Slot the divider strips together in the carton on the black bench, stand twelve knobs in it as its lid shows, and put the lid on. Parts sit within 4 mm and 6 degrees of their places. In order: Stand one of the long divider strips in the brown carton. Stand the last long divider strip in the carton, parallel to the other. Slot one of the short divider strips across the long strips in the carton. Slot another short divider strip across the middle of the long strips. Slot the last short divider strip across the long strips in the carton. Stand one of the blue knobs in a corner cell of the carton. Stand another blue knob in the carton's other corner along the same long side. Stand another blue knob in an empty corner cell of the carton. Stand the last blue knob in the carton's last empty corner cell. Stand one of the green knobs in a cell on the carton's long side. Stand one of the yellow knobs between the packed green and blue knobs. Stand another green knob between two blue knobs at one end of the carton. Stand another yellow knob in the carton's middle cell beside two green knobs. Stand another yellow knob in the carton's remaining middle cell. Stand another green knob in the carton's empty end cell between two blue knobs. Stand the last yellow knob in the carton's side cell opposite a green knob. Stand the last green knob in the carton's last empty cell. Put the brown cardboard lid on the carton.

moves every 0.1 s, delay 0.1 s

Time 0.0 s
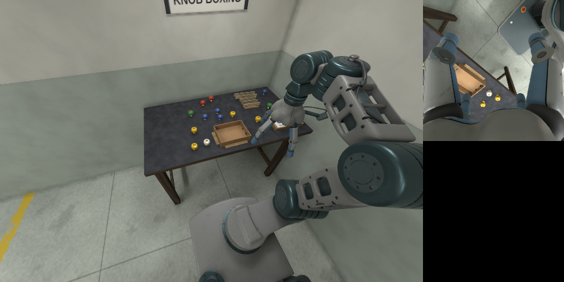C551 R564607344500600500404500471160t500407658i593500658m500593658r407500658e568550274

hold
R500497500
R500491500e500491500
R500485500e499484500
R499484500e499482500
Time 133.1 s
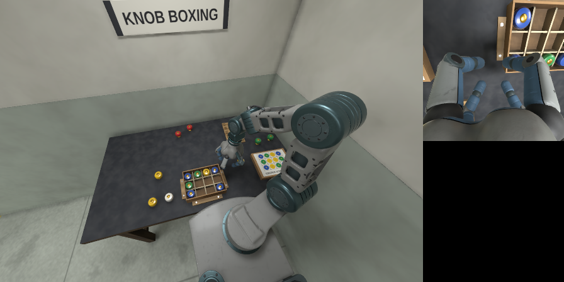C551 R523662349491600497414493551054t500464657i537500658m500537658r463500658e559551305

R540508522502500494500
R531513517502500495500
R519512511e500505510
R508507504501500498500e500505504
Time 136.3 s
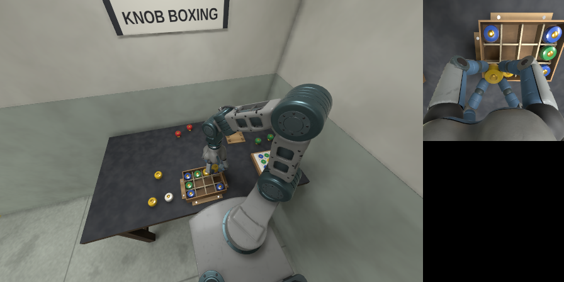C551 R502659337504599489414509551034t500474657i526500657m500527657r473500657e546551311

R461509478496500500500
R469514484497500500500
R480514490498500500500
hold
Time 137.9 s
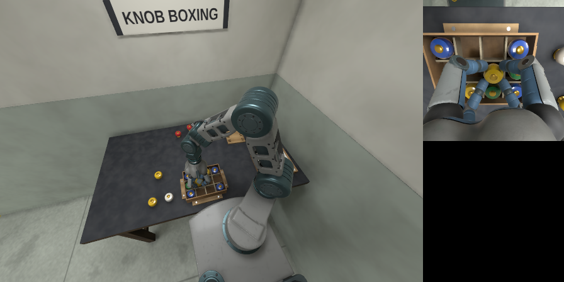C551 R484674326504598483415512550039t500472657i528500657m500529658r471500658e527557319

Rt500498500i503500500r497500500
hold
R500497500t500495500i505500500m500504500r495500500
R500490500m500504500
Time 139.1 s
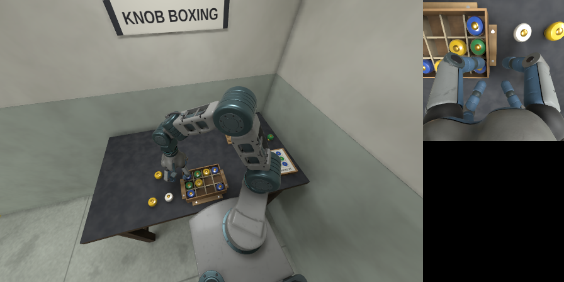C551 R456662332503599490414507551053t500464657i536500657m500536658r463500658e515558321

R445502510505500502500e461517505
R445503510505500502500e459521504
R451507509505500502500
R462512508504500502500
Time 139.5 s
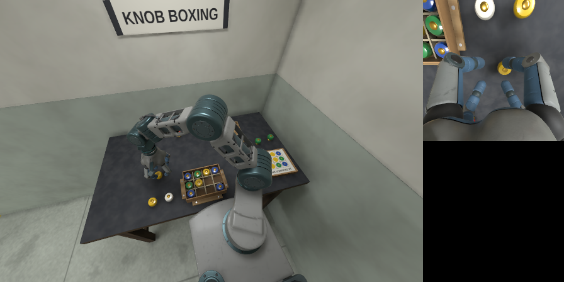C551 R433663336501600497414503551053t500464657i536500657m500536658r463500658e498566323

R476513505
R490507502
R498501500501500501500
hold
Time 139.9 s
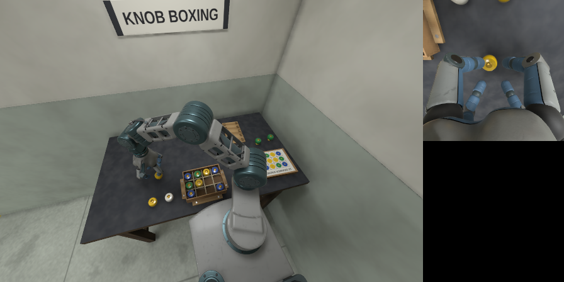C551 R424667338500600499414500552053t500464657i536500657m500536658r463500658e488571324

hold
R506514500
R511526498
R509527498
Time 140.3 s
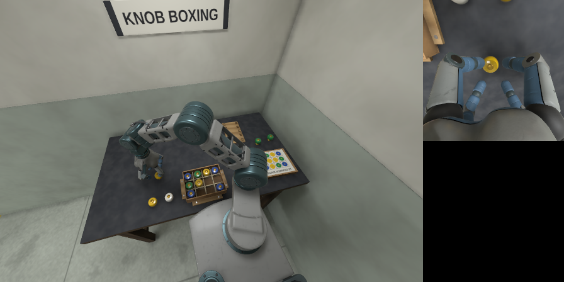C551 R426671338500600500414500552053t500464657i536500657m500536658r463500658e488571324

R503519499t500505500i494500500m500494500r506500500
R501511500t500511500i488500500m500488500r512500500
R500505500t500511500i488500500m500488500r512500500
Rt500511500i488500500m500487500r512500500
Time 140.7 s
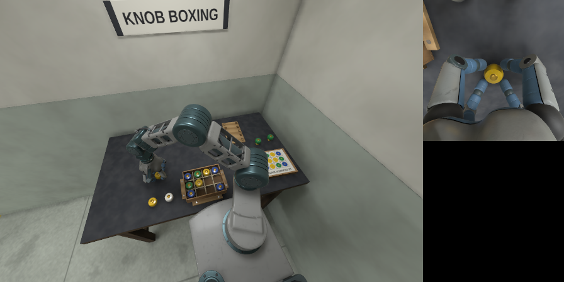C551 R428678337500600500414500552039t500471657i529500658m500529658r471500658e487573324

R500500500t500501499i497500498m500496498r503500498
Rt500505497i490500495m500489495r510500495
Rt500510494i483500491m500482490r517500491
Rt500511495i481500491m500481490r519500491
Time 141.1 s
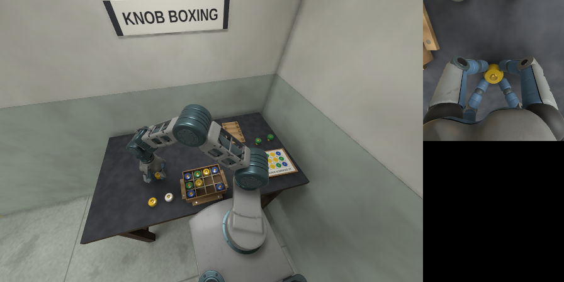C551 R428678337500600500414500552035t500473657i527500658m500527658r473500658e487574324

R501492500m500481491
R502478500i482500492
R509466499499500500500
R520461498498500499500
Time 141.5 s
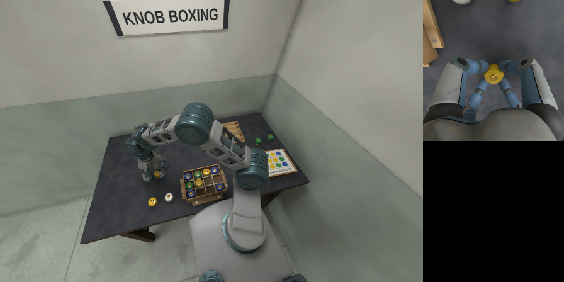C551 R428672337500600500414500552034t500474657i526500657m500527657r473500657e488572324

R533466497497500499500
R544477495496500499500
R551488494496500499500
R553496494496500498500
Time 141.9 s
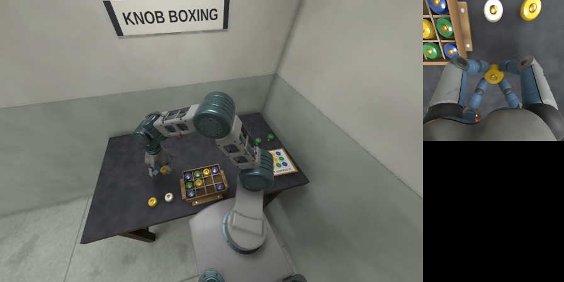C551 R443660336500600496414503552034t500474657i526500657m500527657r473500657e502563322

R554499494496500498500
R553500495496500499500
R554500494496500499500
R554500494496500498500e540494489
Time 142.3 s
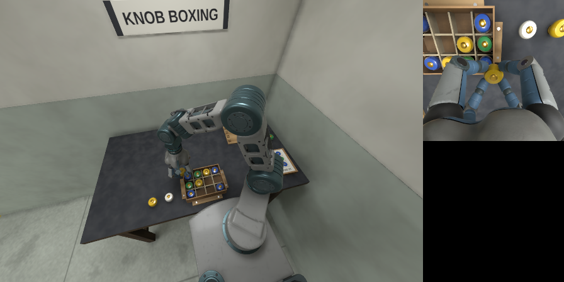C551 R466660333501600491414506551034t500474657i526500657m500527657r473500657e520557320

R553502494496500498500
R553504494496500498500
R546508495496500499500
R535513496497500499500
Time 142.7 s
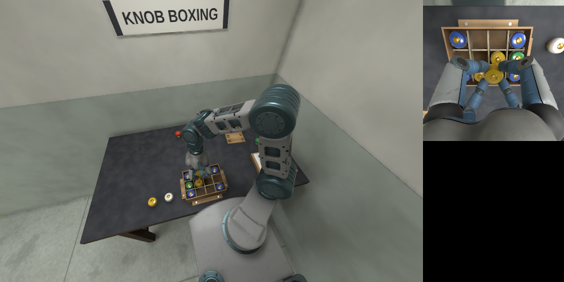C551 R488661330503599485415510551034t500474657i526500657m500527657r473500657e536553315

R522513498
R509507500499500499500
hold
hold
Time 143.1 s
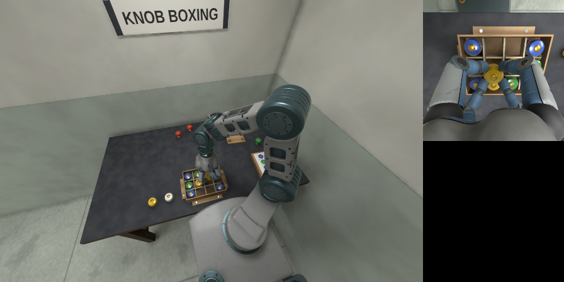C551 R496665329504598483415512551034t500474657i526500657m500527657r473500657e541553314

hold
hold
R499510500500500499500
R499520499
R499521500
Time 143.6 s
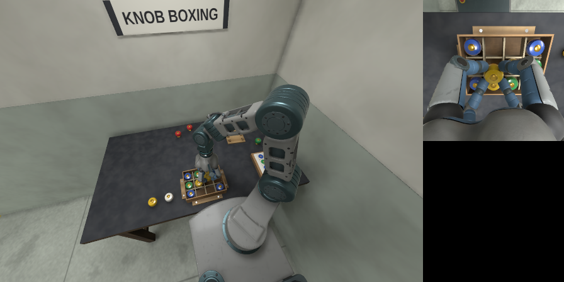C551 R496666329504598483415513551034t500474657i526500657m500527657r473500657e539553315

R500515500t500508497i486500494m500486494r514500494
R501509500t500503499i495500498m500495498r505500498
R500504500t500499500i501500500m500501500r499500500
Rt500497500i503500500m500503500r497500500
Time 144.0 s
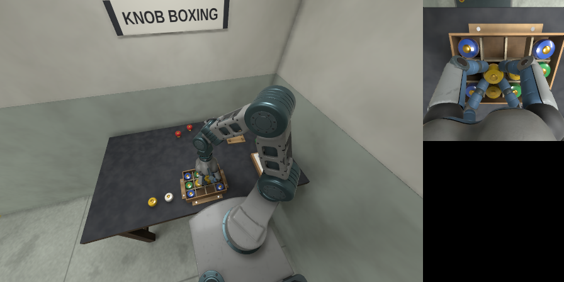C551 R496673329505598483415513551035t500474657i527500657m500527658r473500657e534555317

Rt500496500i504500500m500504500r496500500
hold
R500500500
hold
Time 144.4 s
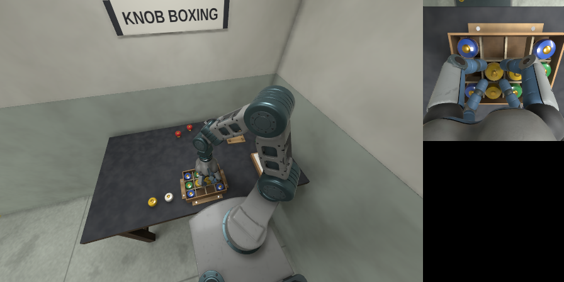C551 R496673329505598483415513551043t500469657i531500658m500531658r469500658e534555317

R500497500t500496500i505500500m500505500r495500500
R500490500t500495500m500506500
R505481504
R514474512501500500500i502500500m500502500
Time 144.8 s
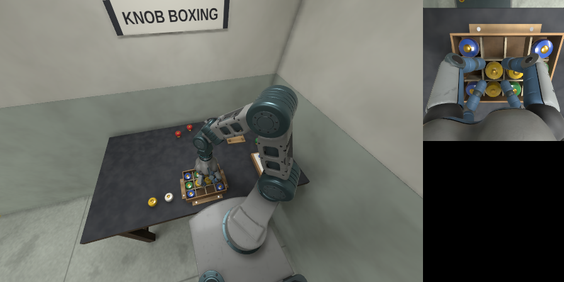C551 R496671329505598483415513550052t500465657i535500658m500536658r465500658e536555317

R525475522502500500500
R535484529502500500500
R540493534502500500500
R541498535503500500500
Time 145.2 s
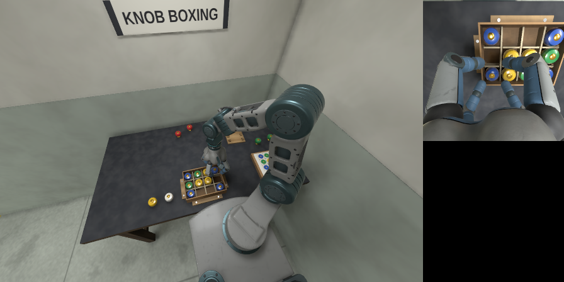C551 R507662339504599485415511551054t500464657i536500658m500537658r464500658e546552313

R541499536503500501500
R541500536503500500500
R542500536503500500500
R541500536503500500500
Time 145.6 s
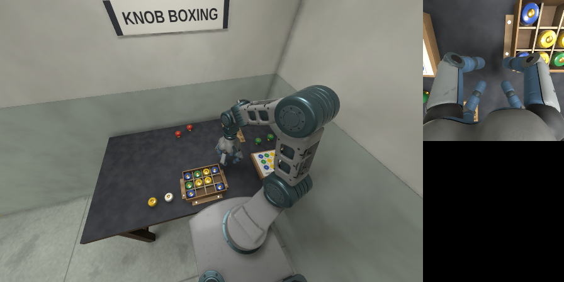C551 R525662354503599489414508551054t500464657i536500658m500537658r464500658e552552313

R541500535503500500500
R541500536503500500500
R541500536503500500500e513508512
R541500536503500500500
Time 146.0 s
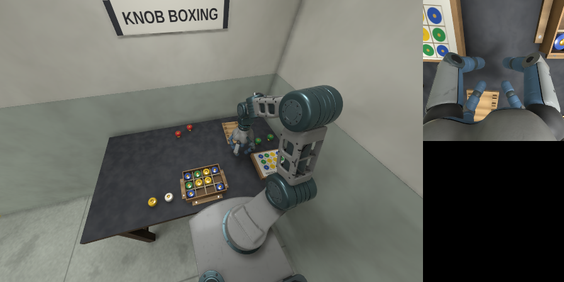C551 R542662370502600492414506551054t500464657i536500658m500537658r464500658e557554318

R541500535503500500500
R541500536504501500500
R541501536504501500500
R541503535503500500500
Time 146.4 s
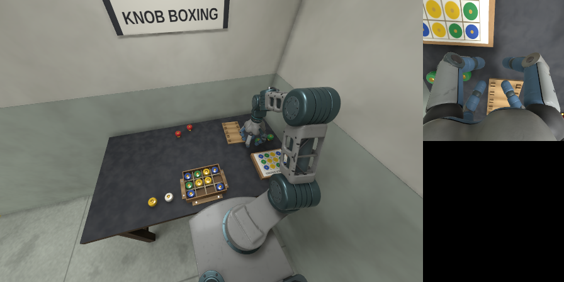C551 R560662385501600496415503552054t500464657i536500658m500537658r464500658e563558325

R535508531503500500500
R527513524503500500500
R516512515
R506506507
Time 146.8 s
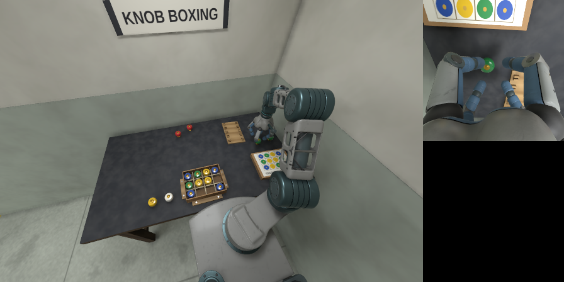C551 R574666396500600499414501552054t500464657i536500658m500537658r464500658e568563334

R500502502
hold
hold
hold
hold
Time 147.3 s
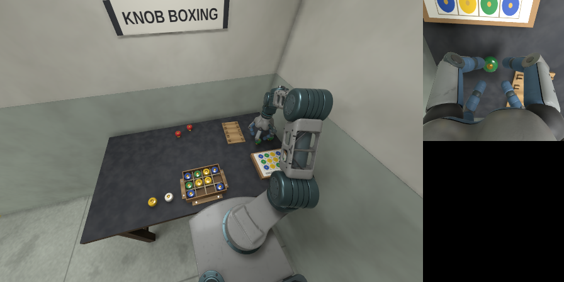C551 R575667398501600500414501552054t500464657i536500658m500537658r464500658e569565336

hold
R499499500
hold
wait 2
R505514500500500501500
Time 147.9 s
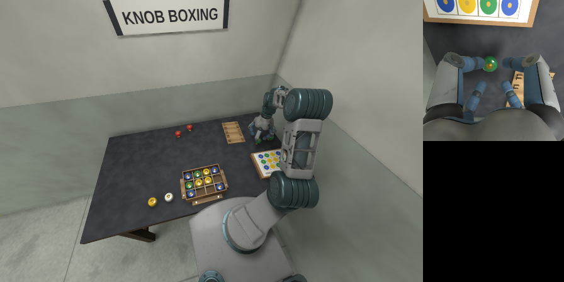C551 R574666398501600500414501552054t500464657i536500658m500537658r464500658e569565336

R509528501
R508529501
R503520500t500505501i494500500m500494500r506500500e504511505
R500510499t500511501i488500500m500488500r512500500
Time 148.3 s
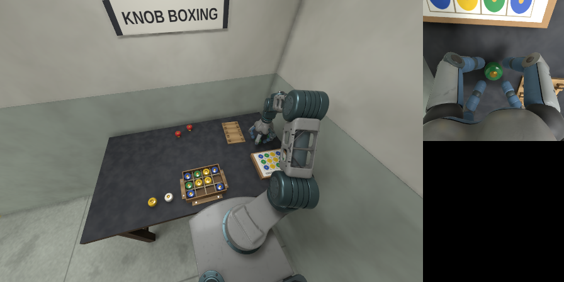C551 R577676398500600500414500552053t500464657i536500658m500537658r464500658e570568339

R501504500t500511500i488500500m500488500r512500500
Rt500513500i487500500m500487500r513500500
Rt500503498i496500498m500496498r504500498
Rt500507496i489500494m500489494r510500494
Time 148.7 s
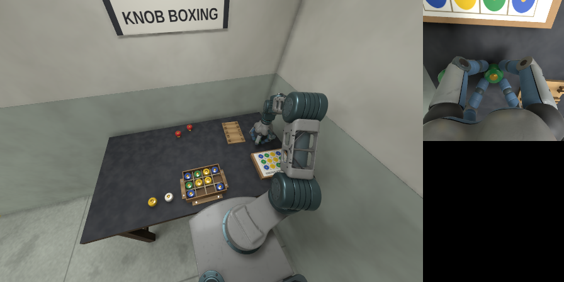C551 R577677398500600500414500552035t500474659i527500659m500528659r473500659e571570340

Rt500511493i483500490m500482490r518500490
Rt500512495i481500491m500481491r519500491
R499492499t500508497i487500495m500487495r513500495
R498477498
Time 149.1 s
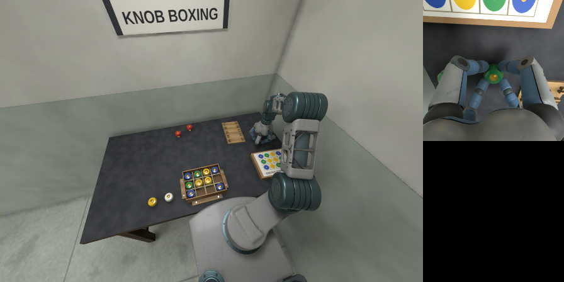C551 R577678398500600500414500552034t500474657i526500657m500527657r473500657e571570340

R492464492500499499500
R483459484501499497500
R473466474501500496500t500509496i485500493m500485493r515500493
R465479467501501495500t500510495i483500492m500483492r517500492
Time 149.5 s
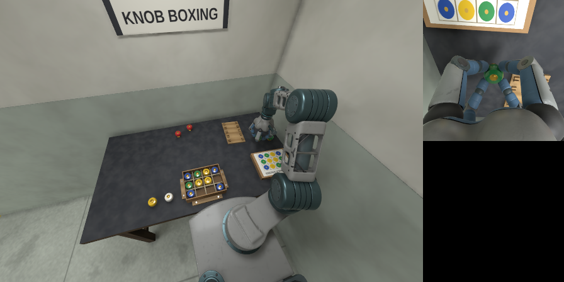C551 R572663393503600501414501551034t500474657i527500657m500527658r473500657e568563332

R461490463500500495500t500512495i482500491m500481491r518500491
R459497462500500495500i482500492r518500492
R458500461500500496500
R458500461501500496500
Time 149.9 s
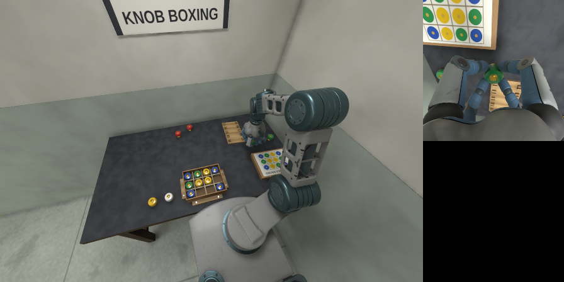C551 R556659378510599503415507552034t500474657i526500657m500527657r473500657e561555318

R459500461501500495500
R459500462500500495500
R459500462500500495500
R459500461500500496500
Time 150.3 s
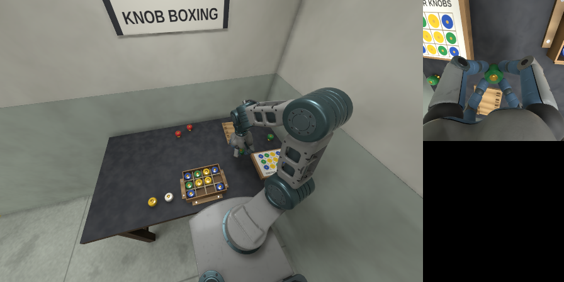C551 R539659361517598505415512552034t500474657i526500657m500527657r473500657e556551309

R458500461500500496500
R458500462500500496500e484501497
R459502462501500495500e480502500
R459504460500500495500e475503503
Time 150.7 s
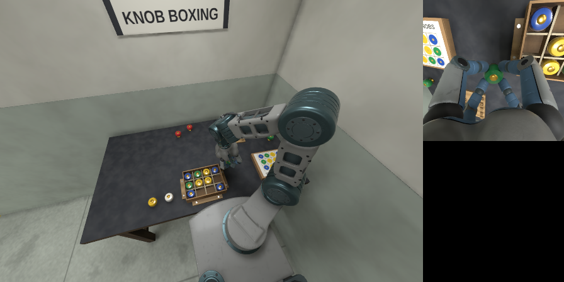C551 R522660345524597507417517552034t500474657i526500657m500527657r473500657e550551307

R463508467500500496500e472504504
R471513475500500497500
R482513483
R492508493
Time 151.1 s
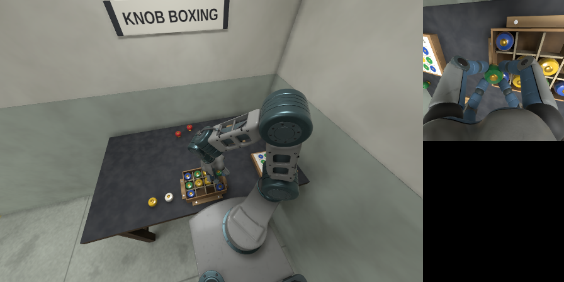C551 R508664333530595508418521553034t500474657i526500657m500527657r473500657e539552308

R498502498499500500500
hold
hold
R500508501
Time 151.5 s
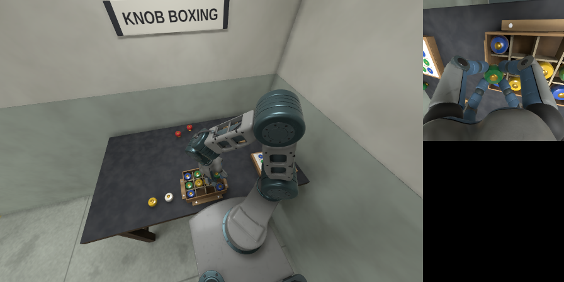C551 R507665331530595507418522552034t500474657i526500657m500527657r473500657e536553309

R500516501
R500518500
R500514500t500508497i486500494m500486494r514500494
R501509500t500503499i495500498m500495498r505500498
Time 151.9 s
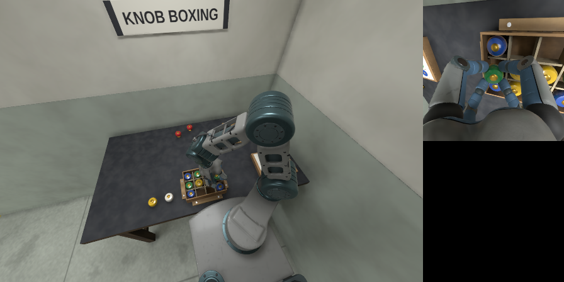C551 R507671331530595507418522552034t500474657i526500657m500527657r473500657e532555310

R500504500t500499500i501500500m500501500r499500500
Rt500497500i503500500m500503500r497500500
Rt500495500i504500500m500504500r496500500
hold
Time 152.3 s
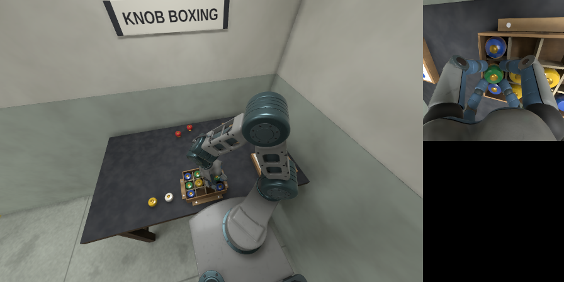C551 R507673331530595507418522552039t500472657i529500657m500530658r471500657e530555310

Ri503500500r497500500
hold
Rt500499500m500501500
Ri501500500
hold
R501500500
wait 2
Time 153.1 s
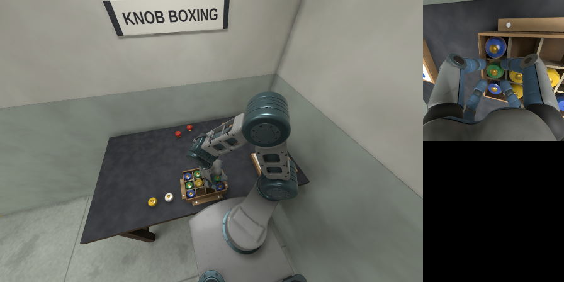C551 R507673331530595507418522552046t500467657i533500657m500533658r467500657e531555310

hold
R500494500t500496500i504500500m500504500r496500500
R498486500
R486478495500500501500i503500500m500503500
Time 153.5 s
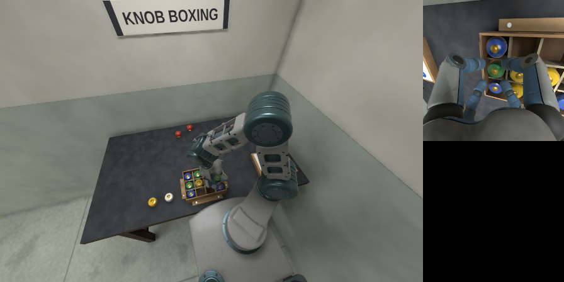C551 R507671331530595507418522552050t500465657i535500657m500535658r466500657e531555310

R472475490499500503500
R459481485499500504500
R452491483499500505500
R447497481498500506500
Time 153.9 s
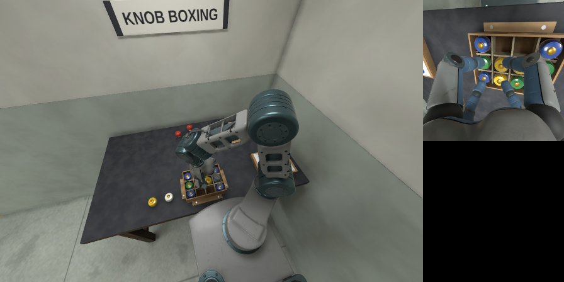C551 R494662327525596507417518552054t500464657i536500658m500537658r463500657e532553309

R446499481498500506500
R447500481498500506500e472511500
R447501481498500506500
R447500480498500506500
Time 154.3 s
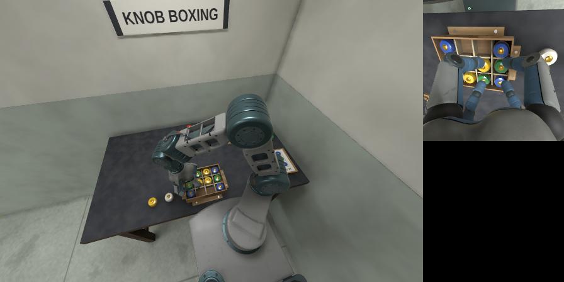C551 R471662319518598504416513552054t500464657i537500658m500537658r463500657e521557310

R447500481498500507500
R447500481499500507500
R447500481499500507500
R447502481498499506500
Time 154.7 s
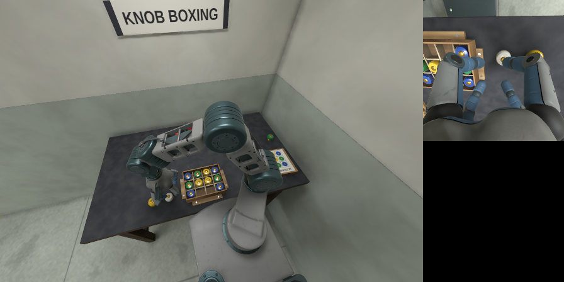C551 R448662311509600502415507552054t500464657i537500658m500537658r463500657e507561310

R449506482498499506500
R458511485499500506500e472516496
R470514489499500505500e482517496
R484510495e491511498
